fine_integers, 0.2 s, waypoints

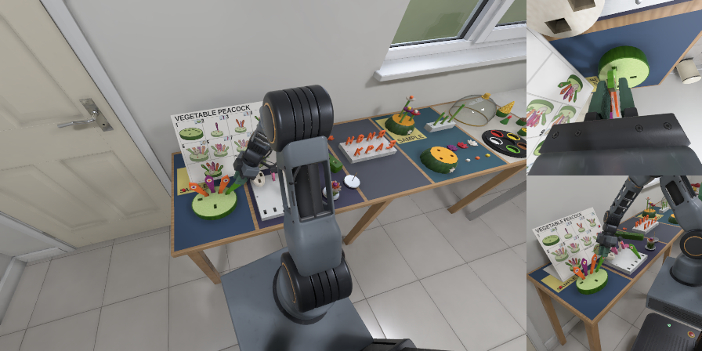R 484 29 872, 6 45 -89, -99 12 0, 17. Base. Head -24 52. Camera 9 136 1496, 57 -25 -78, -40 -92 0
48400,2923,87209,-18193,20599,4373,1742,0,0,0,-4105,8999

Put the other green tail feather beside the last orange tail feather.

47976,1275,89682,-20049,18985,4942,1742,9,0,3,-4078,8988
